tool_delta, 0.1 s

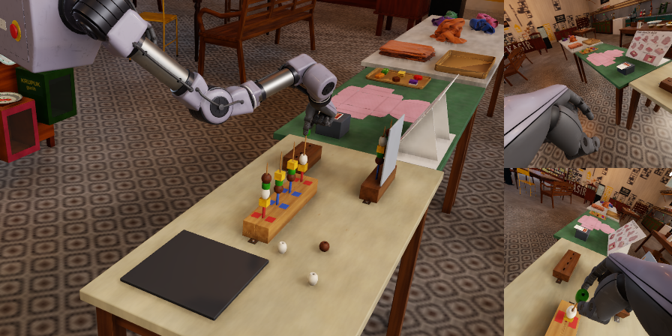R 211 629 1618, -23 97 11, 54 3 84, 9, tips 15 29 124, 22 62 126, 5 44 67, -12 41 60, -27 39 54. L -352 524 2071, 28 93 -25, -56 -6 -82, 18, tips 15 -24 124, 22 -69 126, 5 -44 74, -11 -40 66, -27 -38 59. Base. Camera 857, 2 43 90, 100 -6 0

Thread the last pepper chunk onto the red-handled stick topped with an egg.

R493501526500500500491t501505499i500495499m500500500r500501499l500501499 L500500500500500500501t500500500i500500500m500500500r500500500l500500500 B500500500
